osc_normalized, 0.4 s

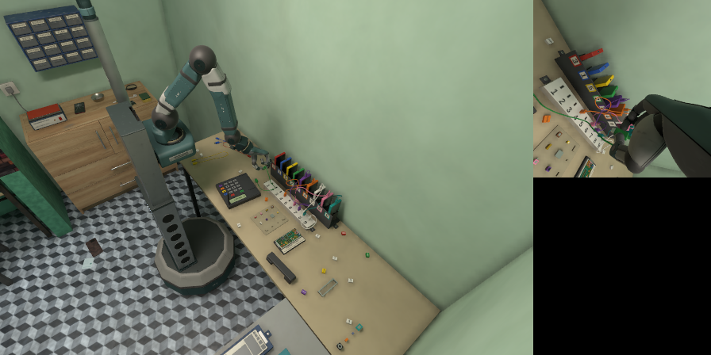R 387 -302 267, -5 -53 -85, 99 -10 0, 1, tips 19 36 107, 18 59 108, 6 45 63. Base. Camera -174 -1107 1249, 40 56 -73, 82 -57 1

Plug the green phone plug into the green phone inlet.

[0.000, 0.000, 0.000, 0.000, 0.000, 0.000, 1.00, 0.000, 0.000, 0.000, 0.000, 0.000, 0.000, 0.000, 0.000, 0.000, 0.037, 0.000, 0.008]
